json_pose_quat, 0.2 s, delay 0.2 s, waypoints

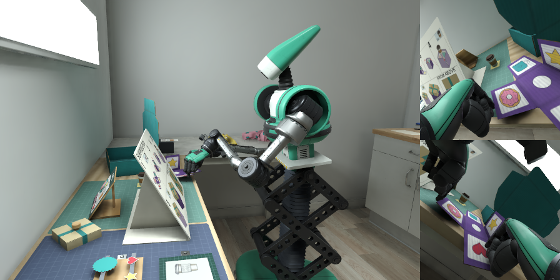R 491 -188 9, 57 13 -81, 79 19 59, 0, tips 21 44 80, 17 51 125, 6 44 74, -10 40 66, -22 38 59. L 481 -16 27, 17 2 -98, -86 -49 -16, 0, tips 21 -44 81, 17 -48 125, 6 -44 74, -10 -40 66, -22 -38 60. Base. Camera 470 1225 454, -6 -98 -20, -100 6 2
{"right": {"position": [0.491, -0.188, 0.009], "rotation": [0.193, 0.590, 0.745, 0.243], "gripper": 0.000, "thumb": [0.021, 0.044, 0.080], "index": [0.017, 0.051, 0.125], "middle": [0.006, 0.044, 0.074], "ring": [-0.010, 0.040, 0.066], "little": [-0.022, 0.038, 0.059]}, "left": {"position": [0.481, -0.016, 0.027], "rotation": [0.051, -0.860, 0.503, -0.070], "gripper": 0.000, "thumb": [0.021, -0.044, 0.081], "index": [0.017, -0.048, 0.125], "middle": [0.006, -0.044, 0.074], "ring": [-0.010, -0.040, 0.066], "little": [-0.022, -0.038, 0.060]}, "base": [0.000, 0.000, 0.000]}

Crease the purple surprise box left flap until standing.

{"right": {"position": [0.491, -0.187, 0.003], "rotation": [0.188, 0.591, 0.747, 0.239], "thumb": [0.021, 0.045, 0.081], "index": [0.018, 0.044, 0.123], "middle": [0.006, 0.043, 0.075], "little": [-0.022, 0.038, 0.060]}, "left": {"position": [0.490, -0.031, 0.053], "rotation": [0.028, -0.859, 0.503, -0.091], "thumb": [0.021, -0.044, 0.080], "index": [0.017, -0.047, 0.125], "middle": [0.006, -0.043, 0.074], "little": [-0.023, -0.039, 0.061]}}
